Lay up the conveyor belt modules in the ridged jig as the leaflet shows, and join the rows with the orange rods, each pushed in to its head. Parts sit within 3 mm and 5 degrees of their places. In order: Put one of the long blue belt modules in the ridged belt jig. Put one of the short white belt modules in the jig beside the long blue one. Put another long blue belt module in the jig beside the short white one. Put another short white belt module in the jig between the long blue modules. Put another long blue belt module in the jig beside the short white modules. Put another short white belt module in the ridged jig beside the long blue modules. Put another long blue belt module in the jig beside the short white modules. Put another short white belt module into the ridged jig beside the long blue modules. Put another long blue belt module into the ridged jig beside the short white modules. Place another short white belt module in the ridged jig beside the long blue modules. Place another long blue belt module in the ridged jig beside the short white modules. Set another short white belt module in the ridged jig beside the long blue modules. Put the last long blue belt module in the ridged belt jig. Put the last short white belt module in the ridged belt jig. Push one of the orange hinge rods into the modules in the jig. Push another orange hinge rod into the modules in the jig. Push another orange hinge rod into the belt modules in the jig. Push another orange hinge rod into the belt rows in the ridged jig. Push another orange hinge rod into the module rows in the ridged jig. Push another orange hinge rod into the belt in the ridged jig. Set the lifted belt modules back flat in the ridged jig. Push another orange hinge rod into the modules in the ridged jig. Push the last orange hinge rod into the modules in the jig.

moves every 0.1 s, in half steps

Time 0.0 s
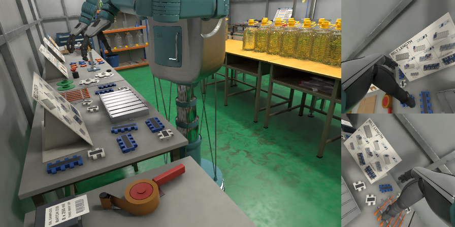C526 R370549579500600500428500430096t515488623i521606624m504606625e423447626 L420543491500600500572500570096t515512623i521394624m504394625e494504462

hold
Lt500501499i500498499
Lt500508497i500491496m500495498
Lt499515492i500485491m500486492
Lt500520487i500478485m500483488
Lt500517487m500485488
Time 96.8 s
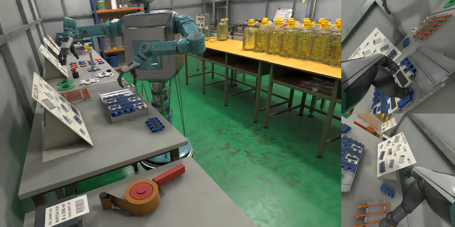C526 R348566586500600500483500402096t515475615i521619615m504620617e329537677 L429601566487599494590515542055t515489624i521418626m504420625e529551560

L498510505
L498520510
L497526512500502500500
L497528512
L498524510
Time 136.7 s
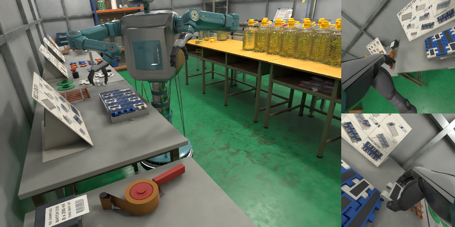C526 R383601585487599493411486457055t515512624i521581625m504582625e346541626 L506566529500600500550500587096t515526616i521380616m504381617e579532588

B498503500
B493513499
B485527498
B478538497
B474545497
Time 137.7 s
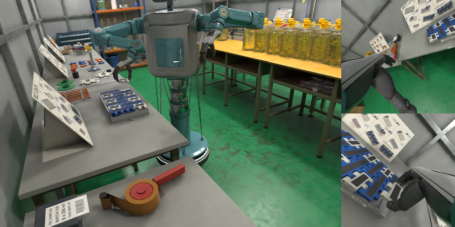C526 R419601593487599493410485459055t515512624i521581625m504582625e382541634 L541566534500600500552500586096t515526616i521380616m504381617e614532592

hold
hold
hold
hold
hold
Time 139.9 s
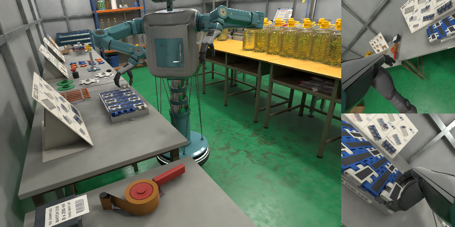C526 R419610593486599495410485459055t515512624i521581625m504582625e385543631 L540566534500600500552500586096t515526616i521380616m504381617e614532592

R501508502503502501500
R500510500
R500510500
R500512500
R500512500
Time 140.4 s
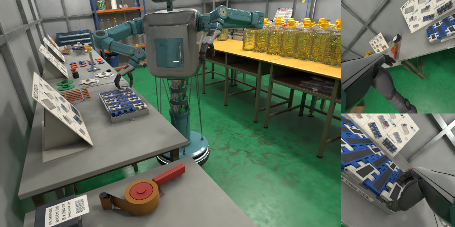C526 R418613593486599496410486460055t515512624i521581625m504582625e385545631 L540566534500600500552500586096t515526616i521380616m504381617e614532592

R500510500
R500506500
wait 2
R500502500t500505500i499497500m500498500
Rt500499500i500499500m500499500
Ri500501500m500501500
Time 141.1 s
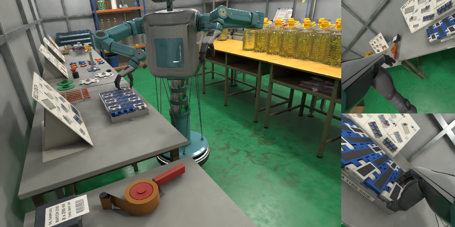C526 R418614593486599496410486460056t515511625i521582625m504582625e386545631 L540566534500600500552500586096t515526616i521380616m504381617e614532592

Rt500499500i500502500m500502500
Rt500498500i500503500m500503500
Rt500497500i500503500m500504500
Rt500493500i500508500m500508500
Ri500509500m500508500
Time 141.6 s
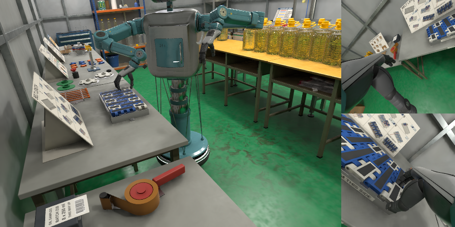C526 R419614593486599496410486460062t515508624i521584625m504585625e386546631 L540566534500600500552500586096t515526616i521380616m504381617e614532592

Rt500496500i500510500m500506500
Rt500499500i500510500
R497496497i500511499m500501500
R497484497i500512499m500499500
R495476498i500509499e496478500
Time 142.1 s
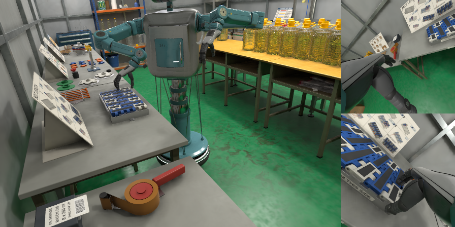C526 R419613593486599496410486460074t515503625i521592625m504592625e385545631 L540566534500600500552500586096t515526616i521380616m504381617e614532592

R500474500i500497500e497472497
R501478502i500494501m500499500e500474496
R500484500e500478496
Re500484496
R500498500i500499500
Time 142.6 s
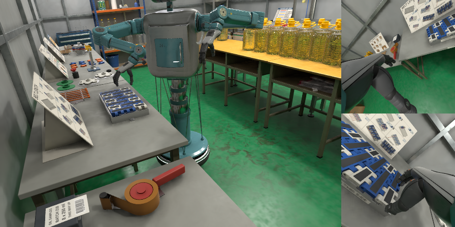C526 R418608593486599496410486460072t515503625i521591626m504590625e385539630 L540567534500600500552500586096t515526616i521380616m504381617e614532592

hold
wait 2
Ri500501500m500499500
Rt500497500i498505500m500488498
Rt500491500i496510500m501468483
Rt500487499i495513499m502457461
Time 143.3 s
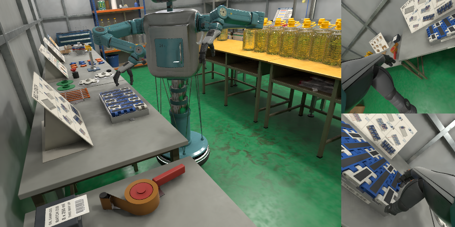C526 R418608593486599496410486460071t515500625i519596626m504576621e385539630 L540566534500600500552500586096t515526616i521380616m504381617e614532592

Rt500488498i496510498m502468455
Rm501485468
hold
Rm500499495
hold
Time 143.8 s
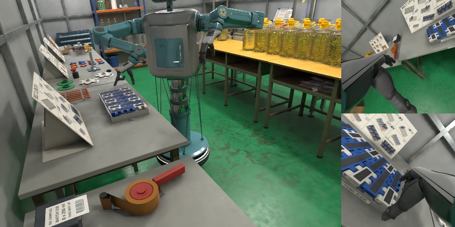C526 R418608593486599496410486460071t515488623i515605624m506544576e385539630 L540566534500600500552500586096t515526616i521380616m504381617e614532592

hold
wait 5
R488500498t500508502i500498501
R472500497500498500500t501514502i500493502
R452500495501488497500t501516499i500488501
R439500494500478496500t500513495i500488501
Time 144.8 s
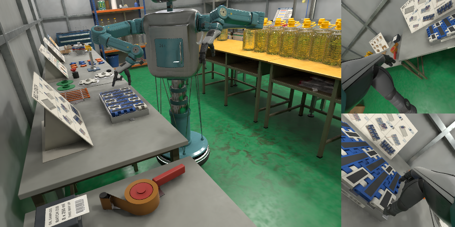C526 R413608592487599496411486456055t515500624i515598626m506544575e381537635 L540567534500600500552500586096t515526616i521380616m504381617e614532592

R437500495502472495500t500511488i500489495
R444502496504468494500t500511484i500489488e457474576
R447500495504464494500t501510487i501488482e462476578
R447500495504464494500t501512492i501490486e468482577
R446502495504464494500t501510497i501491493
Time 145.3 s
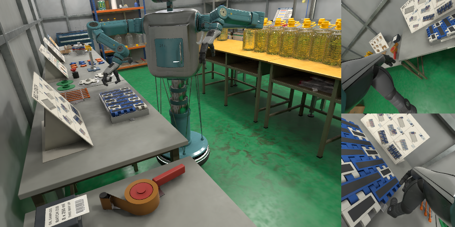C526 R398608591493600497427493432028t516518607i516577609m506544575e370531655 L540567534500600500552500586096t515526616i521380616m504381617e614532592

R446500495504464494500t501511499i501490499
R447500495504464494500t501508500i501488500e484508573
R447500495505464496500i501493500
R446502495505464496500t500503500i500495500
R447500495505464496500t500499500i500499500
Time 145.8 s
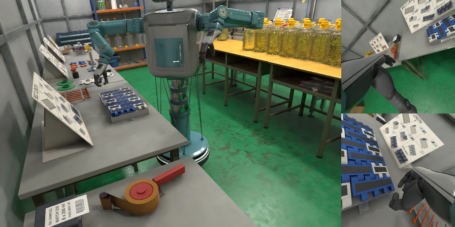C526 R384608589498600500454499411010t518530606i518565608m506543574e366531672 L540566534500600500552500586096t515526616i521380616m504381617e614532592

R447500495507464495500t499496499i500496499m500500499e498504529
R447500495507464497500t500498500i500498500m501500500e498500516
R447502495506464498500t500501500i500499500m501500500e500496504
R448500492506464499500i500499499m500500499e500498496
R447500493506464499500i500499500m499500500e501504487
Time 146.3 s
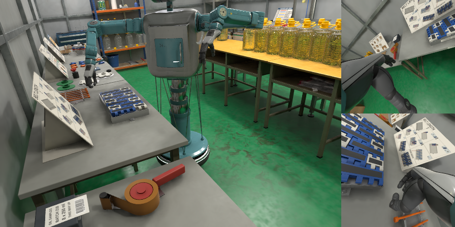C526 R369608588501600506485506401009t517529606i518563608m507543574e366531676 L540566534500600500552500586096t515526616i521380616m504381617e614532592

R447502495506464499500i500499500
R449500494507464501500t500503499i500497499m500500499
R449502494507462501500t500501500i500499500m500500501
R449504494507462501500t500501500i500501500
R449506494507464501500
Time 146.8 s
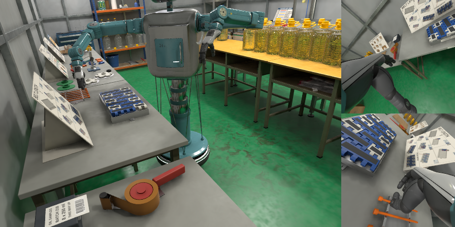C526 R355609587497599512518513402006t517531606i518561607m506543574e367534669 L540566534500600500552500586096t515526616i521380616m504381617e614532592

R448512492507464501500
R449520494505466502500
R461530495503478503500
R475538498503490501500
R487534501501496502500
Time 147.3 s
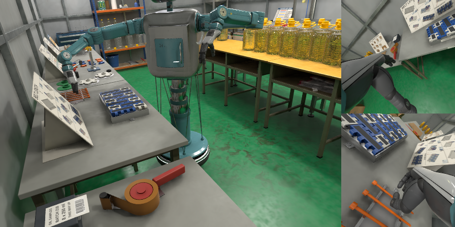C526 R345614585494599515540517410007t517531606i518563607m506543574e371542655 L540566534500600500552500586096t515526616i521380616m504381617e614532592

R496524500
R500512500
R500506500
hold
hold
